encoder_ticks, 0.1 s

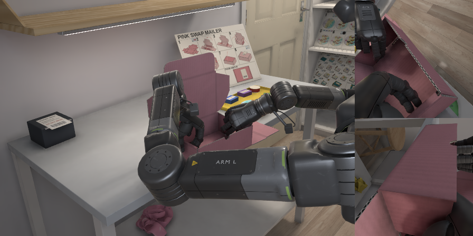R joints 63 49 -59 116 42 -47 -30, 576 -135 24, 75 -13 -65, 17 99 1, 0, tips 16 40 123, 25 52 126, 6 52 125, -10 43 56, -22 42 51. L joints 85 26 -60 82 86 -88 -51, 563 87 50, 17 20 -97, 15 96 22, 19, tips 16 -32 123, 23 -67 125, 6 -66 124, -10 -42 59, -22 -41 54. Torso joints 172. Base. Camera -94 749 549, 66 -64 -39, -71 -71 -5
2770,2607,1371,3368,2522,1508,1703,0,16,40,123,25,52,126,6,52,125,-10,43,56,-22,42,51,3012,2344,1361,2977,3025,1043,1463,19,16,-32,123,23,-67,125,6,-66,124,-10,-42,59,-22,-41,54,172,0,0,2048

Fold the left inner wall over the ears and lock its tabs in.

2768,2605,1369,3365,2516,1503,1703,0,20,74,103,17,29,114,5,42,120,-10,43,56,-21,41,51,3010,2353,1363,2975,3026,1039,1454,3,17,-45,119,22,-58,123,6,-58,122,-10,-42,59,-22,-41,55,171,0,0,2048
